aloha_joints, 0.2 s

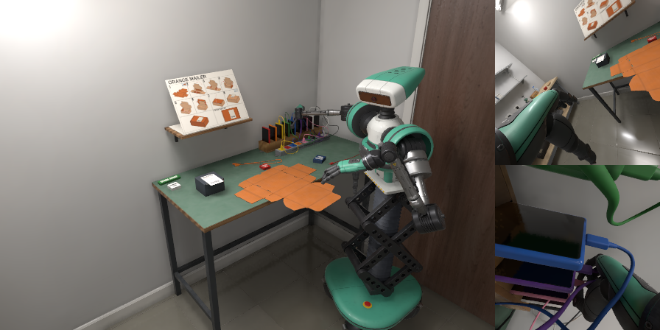R joints -43 74 46 68 2 -76 29, 163 -894 1021, -77 -48 -42, 44 -87 20, 0, tips 13 39 105, 19 59 107, 6 45 63, -10 43 56, -22 42 51. L joints 7 48 45 132 85 -96 -6, 369 344 1128, 24 -14 -96, -84 46 -27, 96, tips 15 12 123, 21 -106 124, 4 -106 125, -13 -107 122, -28 -104 102. Torso joints 272. Base. Camera 825 1469 1763, -9 -90 -42, -99 12 -4
[0.129, 0.834, 0.779, 2.306, 1.486, -1.683, -0.109, 1.00, 0.015, 0.012, 0.123, 0.021, -0.106, 0.124, 0.004, -0.106, 0.125, -0.013, -0.107, 0.122, -0.028, -0.104, 0.102, -0.746, 1.287, 0.809, 1.186, 0.038, -1.332, 0.506, 0.00, 0.013, 0.039, 0.105, 0.019, 0.059, 0.107, 0.006, 0.045, 0.063, -0.010, 0.043, 0.056, -0.022, 0.042, 0.051, 0.272, 0.000, 0.000, 0.000]

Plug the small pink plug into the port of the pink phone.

[0.134, 0.842, 0.771, 2.311, 1.485, -1.680, -0.099, 1.00, 0.015, 0.012, 0.123, 0.021, -0.106, 0.124, 0.004, -0.106, 0.125, -0.013, -0.107, 0.122, -0.028, -0.104, 0.102, -0.746, 1.293, 0.776, 1.167, 0.054, -1.319, 0.522, 0.00, 0.021, 0.062, 0.087, 0.023, 0.035, 0.090, 0.006, 0.045, 0.063, -0.010, 0.043, 0.056, -0.022, 0.042, 0.050, 0.272, 0.000, 0.000, 0.000]
